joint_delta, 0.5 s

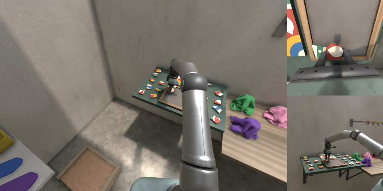R joints 5 58 5 53 -5 68 111, 731 -28 49, 0 0 -100, -93 36 0, 53. Torso joints 470. Camera 14 154 665, 72 4 -70, 5 -100 0

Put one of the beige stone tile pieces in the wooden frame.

R507509517497484496507495
